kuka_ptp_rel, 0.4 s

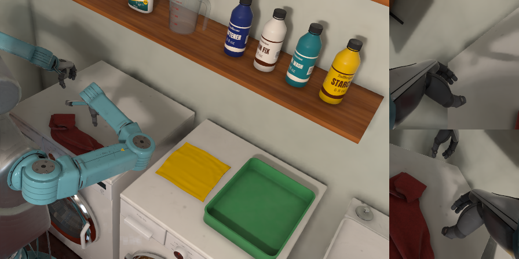R joints 87 19 -80 102 52 -74 51, 514 24 949, 0 0 -100, 84 54 0, 51, tips 15 13 124, 21 80 126, 4 80 125. L joints 121 48 -123 110 52 -64 90, 580 268 964, 10 5 -99, -96 -26 -11, 46, tips 15 -17 125, 21 -77 125, 4 -78 125. Torso joints 270. Base. Camera -278 -843 1982, 65 35 -67, 58 -81 14

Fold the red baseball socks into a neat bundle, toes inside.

R: PTP_REL {A1 -0.28, A2 -17.12, A3 -2.74, A4 -15.99, A5 -3.48, A6 1.35, A7 2.49}
R: GRIP(51.4)
L: PTP_REL {A1 -1.97, A2 -1.91, A3 1.50, A4 -22.47, A5 21.02, A6 12.27, A7 -31.22}
L: GRIP(46.0)
SET_torso({t1 2.4})
